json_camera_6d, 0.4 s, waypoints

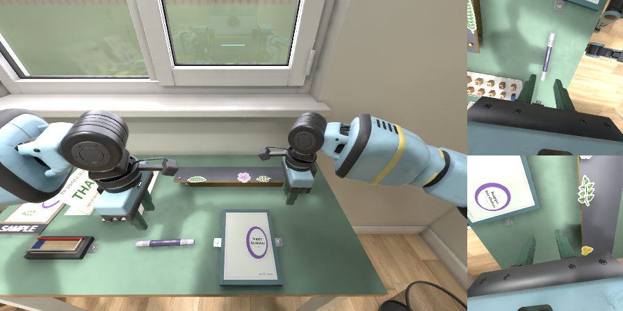R 159 112 505, 0 77 64, 3 -64 77, 40. L -200 136 393, 0 76 65, 1 65 -76, 36. Base. Camera 499, 0 -77 -64
{"right": {"position": [0.159, 0.112, 0.505], "rotation": [-1.000, -0.016, 0.021, 0.027, -0.638, 0.770], "gripper": 0.040}, "left": {"position": [-0.200, 0.136, 0.393], "rotation": [1.000, -0.007, 0.012, 0.014, 0.647, -0.762], "gripper": 0.036}, "base": [0.000, 0.000, 0.000]}

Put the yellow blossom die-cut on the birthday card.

{"right": {"position": [0.232, 0.054, 0.562], "rotation": [-0.999, -0.023, 0.037, 0.043, -0.641, 0.766], "gripper": 0.040}, "left": {"position": [-0.200, 0.136, 0.393], "rotation": [1.000, -0.007, 0.012, 0.013, 0.647, -0.762], "gripper": 0.036}, "base": [0.000, 0.000, 0.000]}
